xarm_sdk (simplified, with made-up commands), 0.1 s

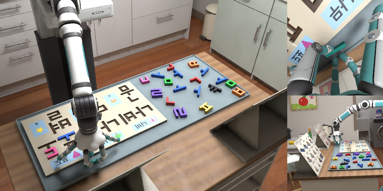R 766 -126 843, 0 0 -100, 100 -4 0, 24, tips 0 -20 147, 109 -35 132, 12 16 147, -12 17 146, -111 -36 131. Base. Camera 1432 -268 1698, -68 35 -65, 45 89 1
arm.set_servo_cartesian([766.2, -125.8, 842.8, 179.9, 0.0, 87.9])
arm.set_gripper_position(130)
arm.move_thumb(0.0, -20.0, 146.5)
arm.move_index(109.5, -35.3, 132.4)
arm.move_middle(11.9, 15.9, 146.8)
arm.move_ring(-11.9, 16.8, 146.5)
arm.move_little(-111.0, -36.0, 131.0)
base.move(0.0, 0.0, 0.0)

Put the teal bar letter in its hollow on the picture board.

arm.set_servo_cartesian([767.1, -126.3, 829.6, 179.9, 0.0, 87.7])
arm.set_gripper_position(84)
arm.move_thumb(0.0, -15.3, 146.5)
arm.move_index(113.2, -36.4, 128.6)
arm.move_middle(8.9, 11.8, 146.7)
arm.move_ring(-9.7, 13.6, 146.3)
arm.move_little(-113.1, -36.9, 128.7)
base.move(-0.1, 0.2, 0.0)
